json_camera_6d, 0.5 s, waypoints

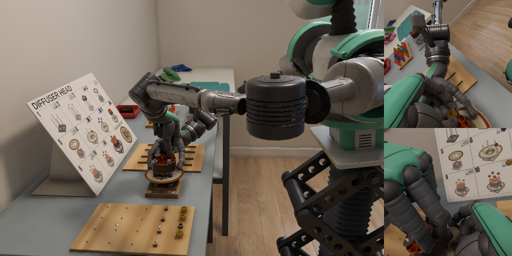R -77 108 937, -7 77 -64, -100 -2 9, 47, tips 17 4 124, 15 89 125, 6 44 74, -10 40 66, -21 39 59. L -58 61 913, 3 94 33, -26 33 -91, 8, tips 15 -36 124, 24 -59 125, 7 -58 124, -10 -43 56, -22 -42 51. Base. Camera 1296, -2 -94 -34
{"right": {"position": [-0.077, 0.108, 0.937], "rotation": [-0.053, -0.640, -0.767, -0.996, -0.024, 0.088], "gripper": 0.047, "thumb": [0.017, 0.004, 0.124], "index": [0.015, 0.089, 0.125], "middle": [0.006, 0.044, 0.074], "ring": [-0.010, 0.040, 0.066], "little": [-0.021, 0.039, 0.059]}, "left": {"position": [-0.058, 0.061, 0.913], "rotation": [0.965, 0.058, -0.256, -0.260, 0.330, -0.907], "gripper": 0.008, "thumb": [0.015, -0.036, 0.124], "index": [0.024, -0.059, 0.125], "middle": [0.007, -0.058, 0.124], "ring": [-0.010, -0.043, 0.056], "little": [-0.022, -0.042, 0.051]}, "base": [0.000, 0.000, 0.000]}

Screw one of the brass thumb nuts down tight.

{"right": {"position": [-0.077, 0.112, 0.939], "rotation": [-0.061, -0.635, -0.770, -0.996, -0.015, 0.092], "gripper": 0.045, "thumb": [0.016, 0.006, 0.125], "index": [0.013, 0.088, 0.125], "middle": [0.006, 0.044, 0.074], "ring": [-0.010, 0.040, 0.066], "little": [-0.021, 0.039, 0.059]}, "left": {"position": [-0.058, 0.061, 0.915], "rotation": [0.444, 0.288, -0.849, -0.896, 0.171, -0.410], "gripper": 0.000, "thumb": [0.015, -0.036, 0.124], "index": [0.023, -0.060, 0.125], "middle": [0.006, -0.059, 0.124], "ring": [-0.010, -0.044, 0.055], "little": [-0.021, -0.042, 0.051]}, "base": [0.000, 0.000, 0.000]}
